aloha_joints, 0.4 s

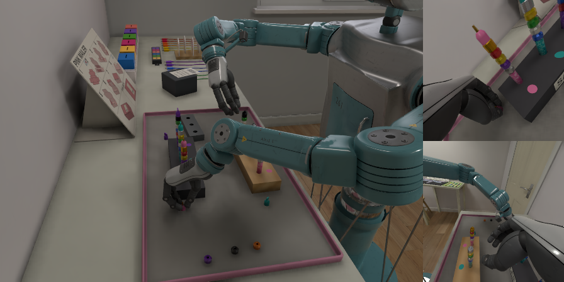R joints 99 35 -76 94 116 -65 4, 481 -29 183, -44 24 -86, 47 88 0, 28, tips 15 26 125, 24 68 125, 6 68 125. L joints 101 35 -102 90 56 -54 61, 642 152 26, 0 0 -100, -99 15 0, 3, tips 15 -38 124, 24 -56 126, 6 -56 125. Torso joints 203. Base. Camera 686 693 547, -17 -83 -54, -98 18 3
[1.769, 0.603, -1.788, 1.565, 0.979, -0.948, 1.060, 0.03, 0.015, -0.038, 0.124, 0.024, -0.056, 0.126, 0.006, -0.056, 0.125, 1.729, 0.615, -1.333, 1.647, 2.033, -1.128, 0.062, 0.29, 0.015, 0.026, 0.125, 0.024, 0.068, 0.125, 0.006, 0.068, 0.125, 0.203, 0.000, 0.000, 0.000]

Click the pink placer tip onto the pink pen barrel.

[1.768, 0.603, -1.788, 1.564, 0.979, -0.947, 1.060, 0.00, 0.016, -0.044, 0.122, 0.024, -0.052, 0.125, 0.006, -0.053, 0.124, 1.729, 0.616, -1.333, 1.647, 2.033, -1.128, 0.061, 0.29, 0.015, 0.026, 0.125, 0.024, 0.068, 0.125, 0.006, 0.069, 0.125, 0.203, 0.000, 0.000, 0.000]
